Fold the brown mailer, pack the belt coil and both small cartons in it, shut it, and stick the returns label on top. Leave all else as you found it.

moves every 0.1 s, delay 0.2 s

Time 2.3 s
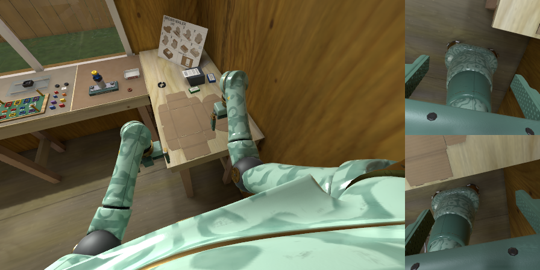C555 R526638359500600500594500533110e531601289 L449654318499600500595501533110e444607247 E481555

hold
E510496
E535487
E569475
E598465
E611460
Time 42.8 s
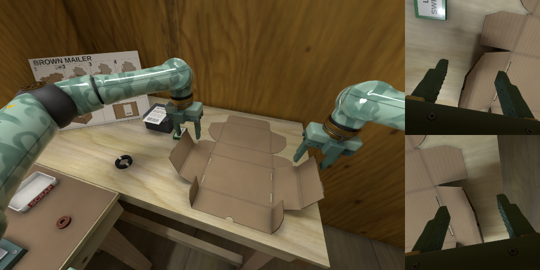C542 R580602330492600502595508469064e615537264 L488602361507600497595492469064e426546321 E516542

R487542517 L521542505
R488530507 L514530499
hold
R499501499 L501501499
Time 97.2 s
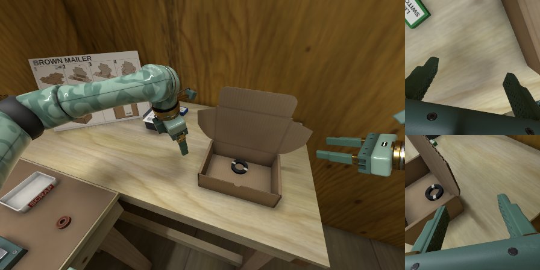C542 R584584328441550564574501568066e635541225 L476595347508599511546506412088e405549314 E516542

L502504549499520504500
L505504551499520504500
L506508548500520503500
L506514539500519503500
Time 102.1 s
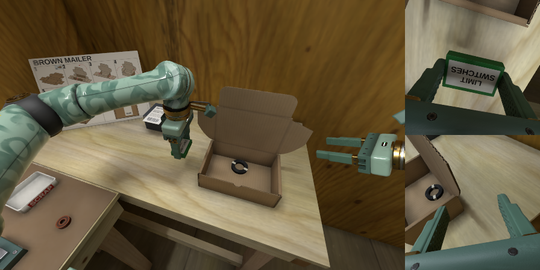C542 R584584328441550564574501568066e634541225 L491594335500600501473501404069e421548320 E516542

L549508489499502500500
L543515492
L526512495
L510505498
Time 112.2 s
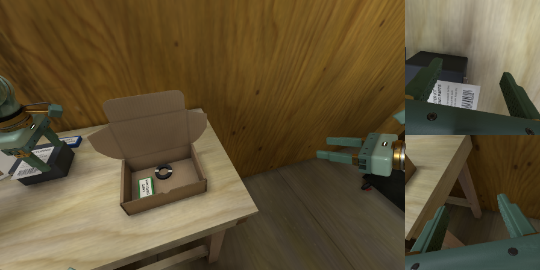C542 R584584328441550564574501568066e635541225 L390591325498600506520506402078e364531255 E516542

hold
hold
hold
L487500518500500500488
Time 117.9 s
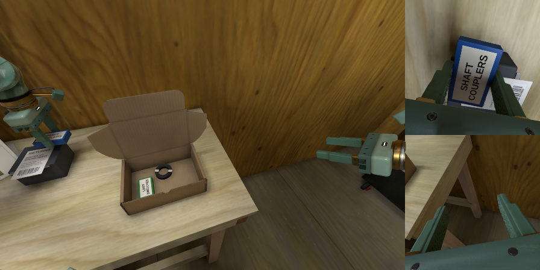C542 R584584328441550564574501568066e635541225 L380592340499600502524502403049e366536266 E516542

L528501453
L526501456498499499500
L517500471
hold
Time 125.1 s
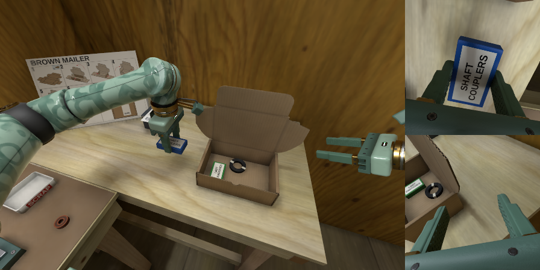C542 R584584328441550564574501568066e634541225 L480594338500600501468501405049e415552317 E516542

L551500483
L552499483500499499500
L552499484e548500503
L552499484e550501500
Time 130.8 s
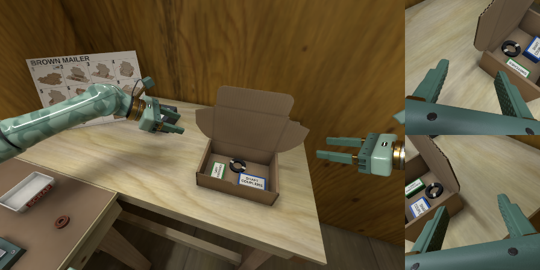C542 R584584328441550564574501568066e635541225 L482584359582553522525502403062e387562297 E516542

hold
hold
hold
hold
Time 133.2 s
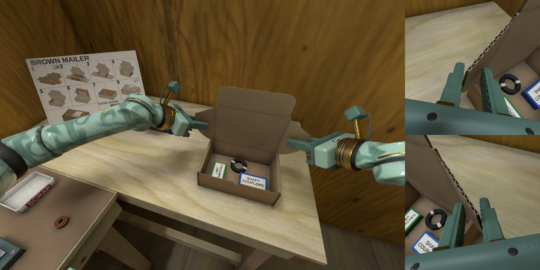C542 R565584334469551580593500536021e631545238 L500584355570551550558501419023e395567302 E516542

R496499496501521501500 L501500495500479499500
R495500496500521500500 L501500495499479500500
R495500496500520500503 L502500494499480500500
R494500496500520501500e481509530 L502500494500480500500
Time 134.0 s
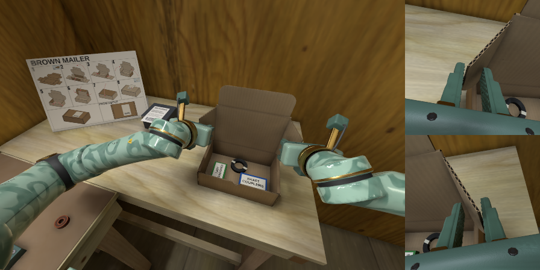C542 R560584331518551584598501478024e617556259 L502584350531551580593500464023e419583306 E516542

R488501498 L509501493496496502500
R494500499498501500500 L504501496498499501500
hold
hold
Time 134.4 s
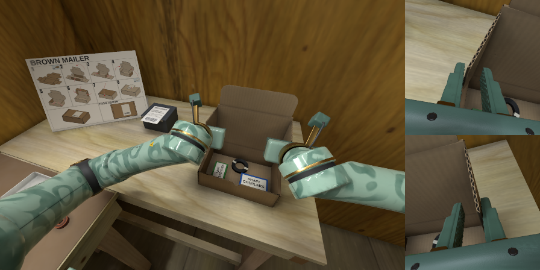C542 R556584331524554581596500471024e611557266 L506584347524554581596500472023e429587306 E516542

R500500500500500500476 L500500499500500500478
hold
hold
hold
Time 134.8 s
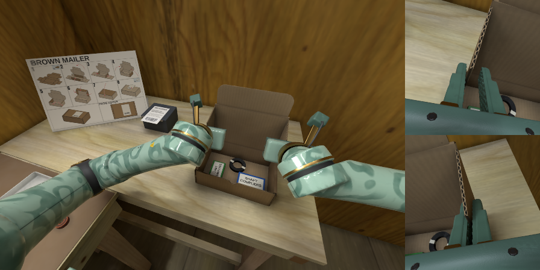C542 R556584331525554580596500471002e611557266 L506584347524554581596500471002e429587306 E516542

R499500499
R498502496505501498500 L500502497505501498500
R497504492512502496500 L498505493512503496500
R495506489517502495500 L496507490517503494500
R495507489518502495500 L496508489517502494500
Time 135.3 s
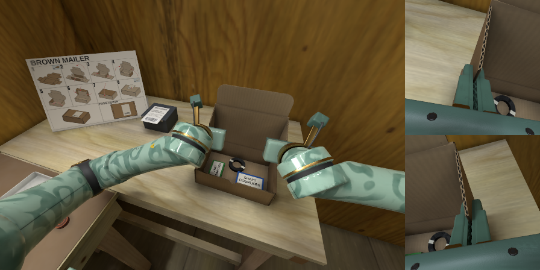C542 R556584330527549583595500470002e610560266 L506585347525549583596500471002e425588305 E516542

R496508490518501494500e493520497 L497508490517501494500
R496508490518500494500 L498509491517501494500
R496509490518500494500 L498509491517501494500e488503492
R496509490518500494500e493524492 L498509491517500494500e492504493
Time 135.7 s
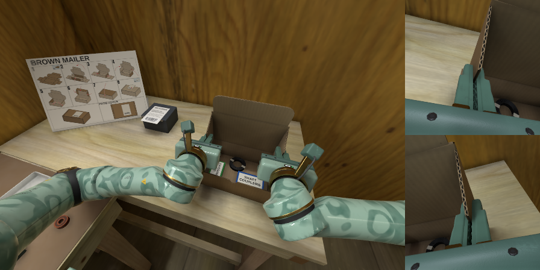C542 R554587326532525592595500468002e608569264 L504588343531524592595500468002e417590300 E516542

R497507493512499496500e495519492 L498506494512500496500
R498503496e498509495 L500502497
R499501499501500500500e499501499
Re499500500
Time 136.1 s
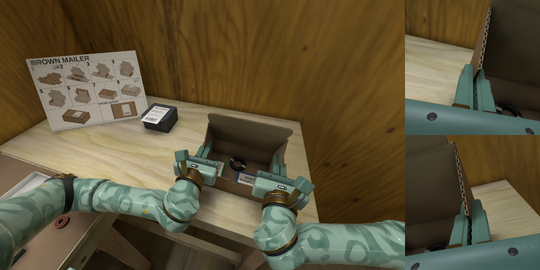C542 R553590323533504594595500467002e606576262 L503591340532503595595500468002e415591298 E516542

hold
R499500499500499500540
R499500499500499500540
R499500499501499500540
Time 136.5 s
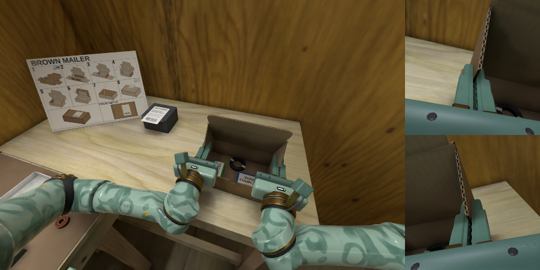C542 R553590323533504594594500467002e606576262 L503592340532503595595500468002e415592298 E516542

hold
R500499500500500500500
hold
R500500499
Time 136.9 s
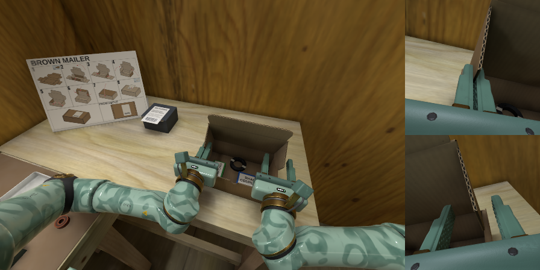C542 R553591323532503595595500468050e606576262 L504592340532504595595500468002e415591298 E516542

R495500483500498500500e501513490
R491500465499497499500
R502500464496494496500
R518501478491492493500
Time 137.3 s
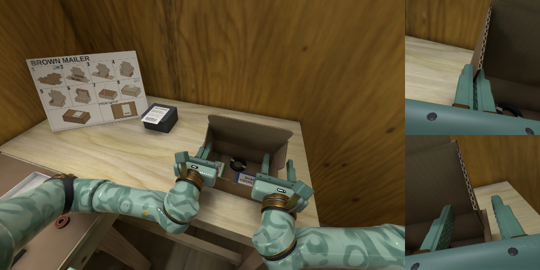C542 R552590318530504595595500470050e606580258 L504591340532504595595500468002e415591298 E516542

R528501493488491490500 L500500500
R530499503487491489500e536442489
R526493513487491489500e529436492
R522488521486491489500
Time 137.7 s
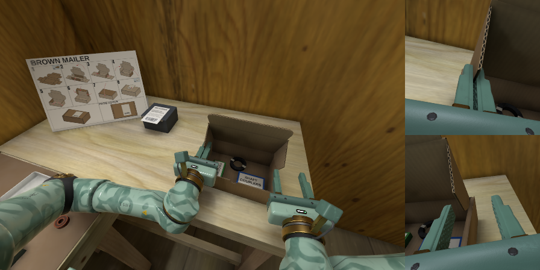C542 R559591311520514597597486482050e620565252 L503591340532504595595500468002e415591298 E516542

R519485526486491489500
R516484526486491489500
R513481523486491489500
R509477518485490489500e503452488
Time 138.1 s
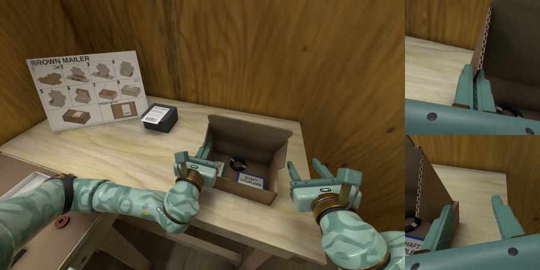C542 R568586320511529595595469499050e627541248 L503592340532504595595500468002e415591298 E516542

R504473511486490490500e499452489 Le500501499
R500469504486491490500
R496466499486491489500
R494465495486491489500
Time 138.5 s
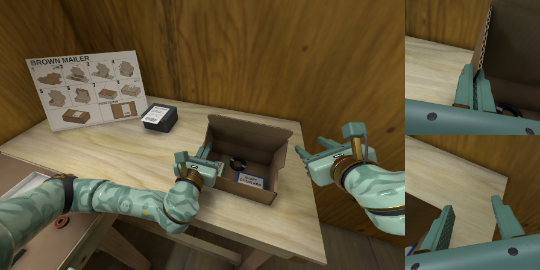C542 R571577326503547588588457520050e627522243 L503592340532504595595500468002e415591298 E516542

R491466495486491489500
R489469495486491489500
R484475498486490489500e481470504
R479481500486490489500e479476512
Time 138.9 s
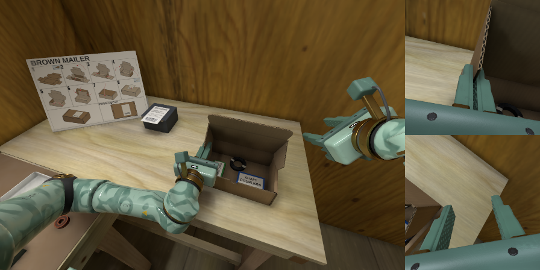C542 R568563325500563578577450540050e621504240 L503592340532504595595500468002e415591298 E516542

R473490503486490489500e472476521
R468495506486491489500
R465499507486491490500
R464501508486491490500
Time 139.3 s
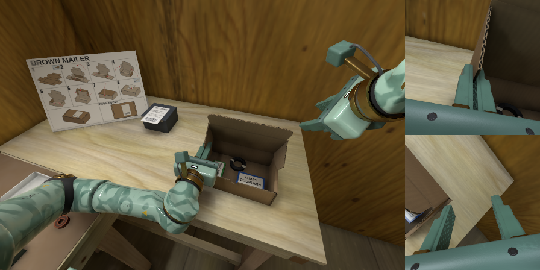C542 R559556325501577564561449560050e610494247 L503592340532504595595500468002e415591298 E516542

R464502508487490490500
R464502508487490489500
R464502508487491489500
R464502507487491490500
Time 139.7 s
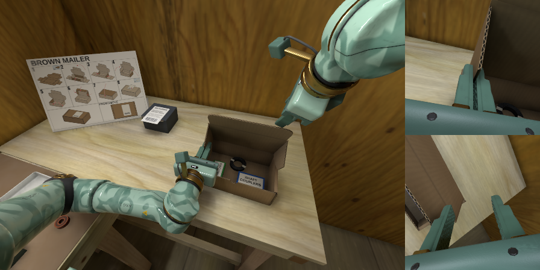C542 R542556330507588547542455579050e593490260 L503592340532504595595500468002e415591298 E516542

R472507497490493494500
R484514485493497498500
R493519480494500502500
R495524483492500503500
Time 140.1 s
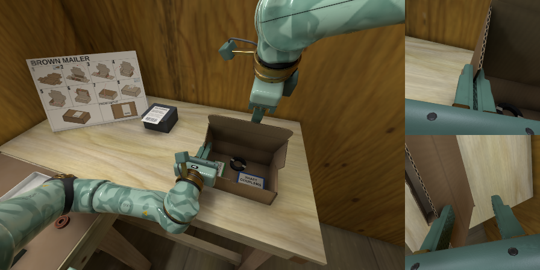C542 R531559329512593534530464589050e580490267 L504592340532503595595500468002e415591297 E516542

R497528490490500504500
R499530496489500504500
R501530498488500505500 L499501500498500501500
R501531498487500505500 L499504498
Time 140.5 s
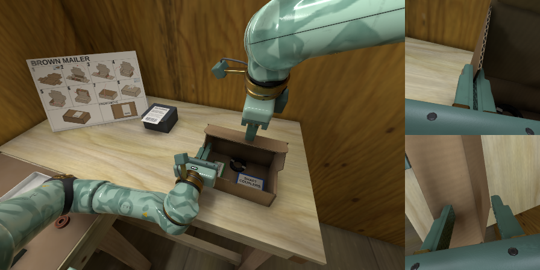C542 R530568325508597523531476592050e581496271 L504592340532503595595500468002e415591297 E516542

R501532498487500504500 L499508496497499501500
R501531500488501504500 L499511496495499502500
R502522501492501503500e499515508 L499510497
Re499507504
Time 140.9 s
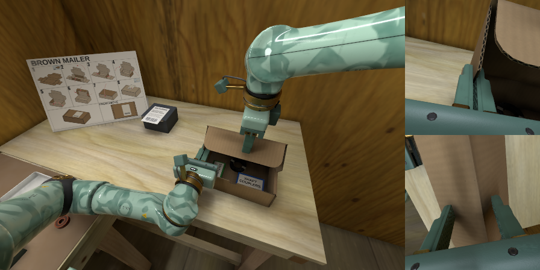C542 R529579324502600505531495595050e582506278 L503594339532503595595500468003e414593296 E516542

hold
hold
L500501500
R502504500500500499496 L500501500498500501534
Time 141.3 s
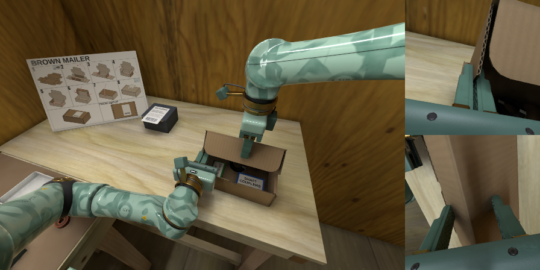C542 R529582324499600500532500595051e581507278 L503595338532505595595500468002e414593296 E516542

hold
R502504500500500500500
R502503500
L498500494500502500500
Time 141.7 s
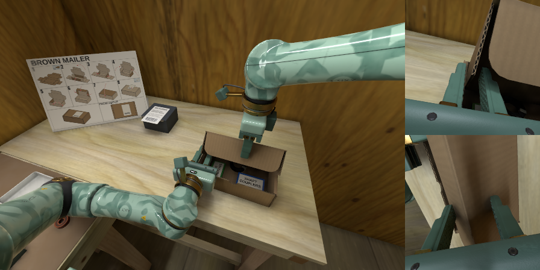C542 R529582324500600500532500595048e581507278 L503595338532506594595500468036e414593296 E516542

L491499477500508500500e479491497
L483499467501513502500e465483495
L478498479504511507500e462475497
L477499498508508512500e466470500
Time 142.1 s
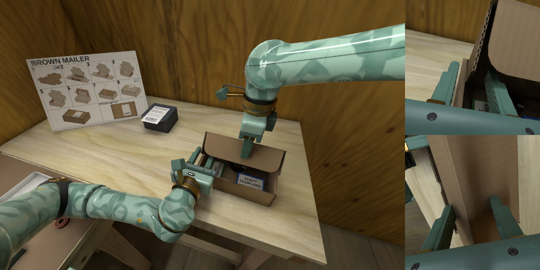C542 R529582324499600500532500595048e581507278 L500595332539507592592500461036e406589295 E516542

L476498509510506515500e469467501
L475499512510505516500
L474499513510505516500
R502504500502501499500 L474500514510505516500
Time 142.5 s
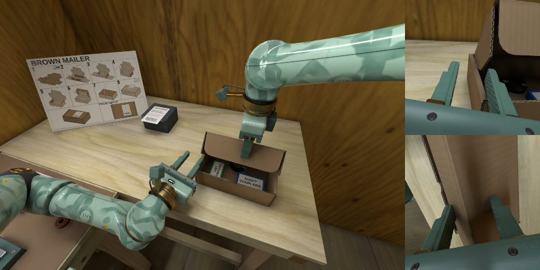C542 R529582324500600500532500595048e581507278 L491595331548505587585521452036e393577295 E516542

R502510496508502497500 L474500513511505515500
R502515493513502495500 L475500511511504515500
R501517492516501494500 L474501510510504516500
R501517492517501494500 L473502510510505516500
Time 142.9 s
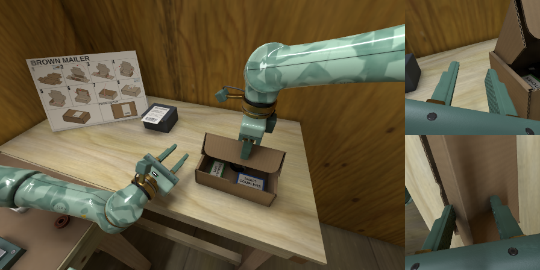C542 R529584323502600507533492594048e582505277 L480595336554503584574546451036e382565290 E516542

R500518493516501494500 L473502511510505515500
R499517494516500494500e479488499 L474502511510504515500
R498517495516500494500 L474501510511504515500
R498515495514500495500 L473501510511505516500
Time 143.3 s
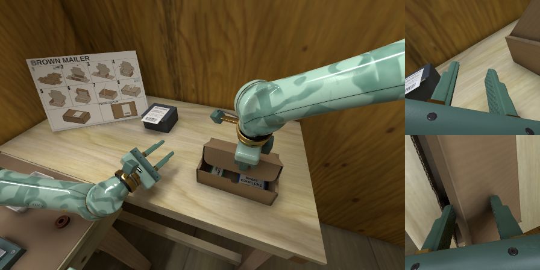C542 R529591320511595530533468589048e576500276 L468595341558504581558568455036e375556283 E516542

L473502510510505516500
R500503498502500500500 L473502511510504516500
L474501510511504515500
L474501510511505515500
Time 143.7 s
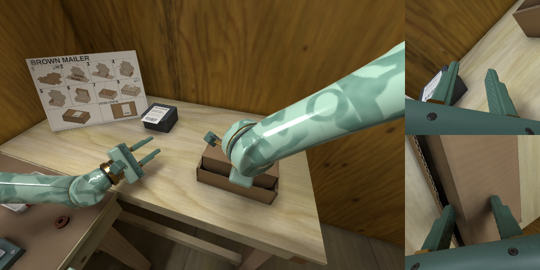C542 R529596318517588545530452582048e570498276 L457596345563506578537585463036e370549276 E516542

L473502510510505515500
L473502511510504515500
L476501511510504515500
L480502515509504514500
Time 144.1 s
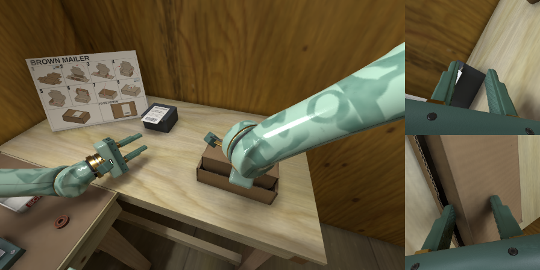C542 R529596318516588545531452582048e570498276 L446597349566509574515596475036e368545271 E516542

L490504525506503510500
L501506536504502505500
L511507545e516516533
L513507543e518514533
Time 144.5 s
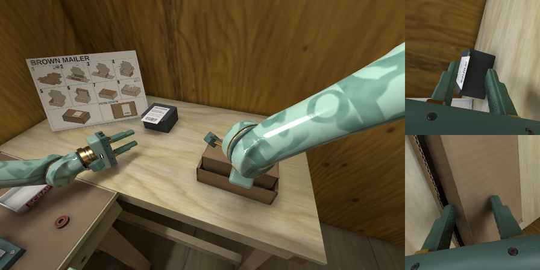C542 R529596318516588545531452582048e570498277 L439598358568512572497599486036e369547275 E516542

L509503526
L503502508
hold
hold
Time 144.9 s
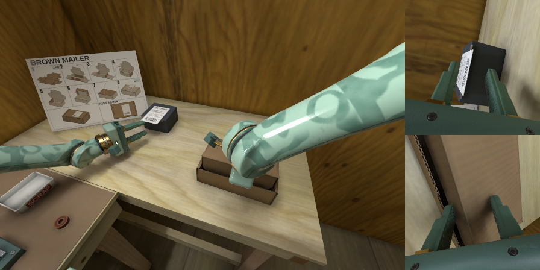C542 R529596318516588545531452582048e570498276 L443601371569512572496599487036e374551283 E516542

R500501499498500500516
R499501495492500503500
R498502492485500505500
R498501493482500506500
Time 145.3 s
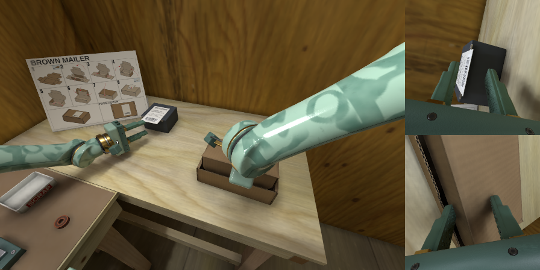C542 R529596318516589543531454583064e571499277 L443601371569512572496599487036e374551284 E516542

R499501495481500507500
R500502496481500507500
R500504497481500507500
R500506497482500507500
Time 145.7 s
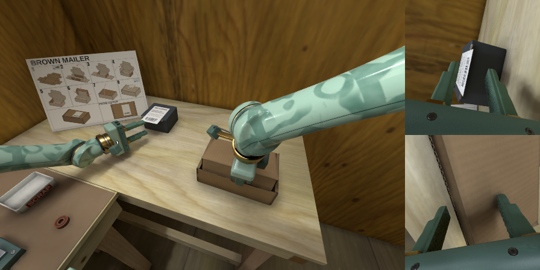C542 R528596316507598520534479592064e579504278 L443601371569512572496599487036e374551284 E516542

R500508497484500506500
R500511498490500503500
R500513499
R500510499
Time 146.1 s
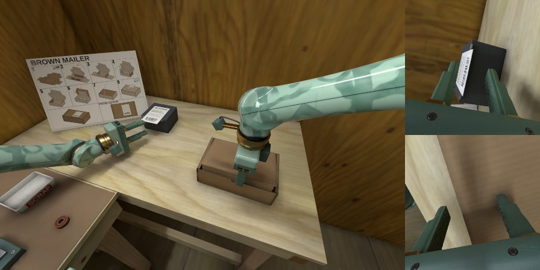C542 R527599315498600496534504594064e582513280 L443601371569512572496599487036e374551283 E516542

R500507500 L501499501
L502500506
R501499500 L504500511
R504484501 L504500515
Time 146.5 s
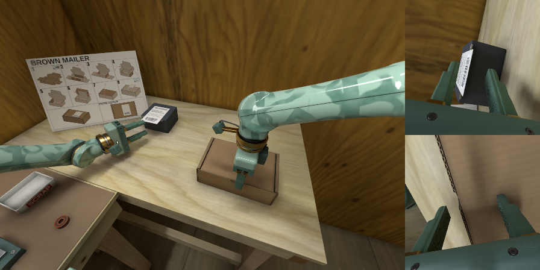C542 R527602315498600495535505594064e581514281 L443601372569512572496599487036e375551284 E516542

R511468503 L505499515
R526469509501500500500 L505499514
R540481515502500499500e523493487 L505499513
R549489519502500499500e525498487 L503500509500499501500
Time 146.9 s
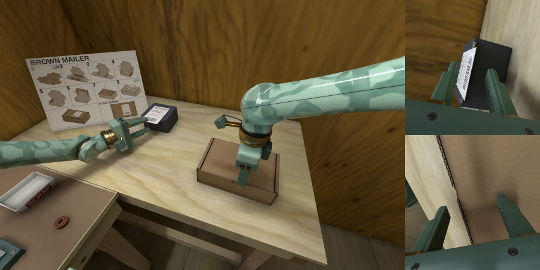C542 R530594316498600496534505594064e586510278 L445601378569512572496599487036e378553288 E516542

R550490519502500499500
R550490518502500499500
R547491517502500499500
R530495511
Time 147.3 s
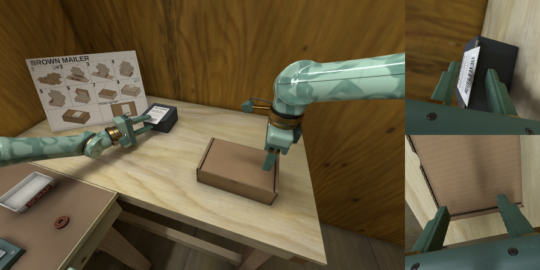C542 R550589324499600499534502594064e597510272 L446601381568512572496599487036e379553290 E516542

R511498504
hold
hold
hold
